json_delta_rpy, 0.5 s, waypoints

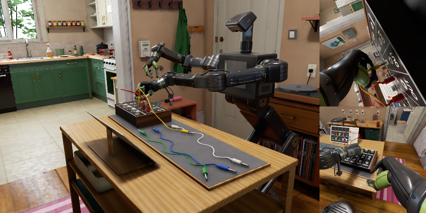R 408 -373 198, -1 58 -81, 100 1 -1, 13, tips 15 27 125, 15 66 125, 6 44 74, -10 40 66, -22 39 59. L 615 -181 121, 84 42 -36, -43 90 4, 2, tips 19 -34 106, 18 -57 108, 6 -45 62, -10 -43 56, -22 -42 50. Base. Camera 1173 1041 450, -47 -84 -27, -87 50 -3

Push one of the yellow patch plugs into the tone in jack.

{"right": {"position": {"x": -0.2, "y": -0.4, "z": 0.1}, "thumb": {"thumb_x": 0.3, "thumb_y": 0.1, "thumb_z": -0.4}, "index": {"index_x": -0.2, "index_y": 0.4, "index_z": 0.0}, "middle": {"middle_x": 0.1, "middle_y": 0.0, "middle_z": -0.9}, "ring": {"ring_x": 0.0, "ring_y": 0.0, "ring_z": 0.1}, "little": {"little_x": 0.6, "little_y": -0.1, "little_z": -0.6}}, "left": {"position": {"x": 0.2, "y": -0.3, "z": -7.1}, "rotation": {"roll": 0.1, "pitch": 0.0, "yaw": 0.0}, "grip": 0.00, "thumb": {"thumb_x": -0.9, "thumb_y": -4.0, "thumb_z": -2.0}, "index": {"index_x": 1.4, "index_y": 6.4, "index_z": -3.3}, "middle": {"middle_x": 0.0, "middle_y": 0.0, "middle_z": -0.1}, "ring": {"ring_x": -0.1, "ring_y": -0.2, "ring_z": -0.2}, "little": {"little_x": 0.5, "little_y": 0.4, "little_z": 0.3}}, "base": {"forward": 0.1, "left": 0.1, "turn_left": 0.0}}
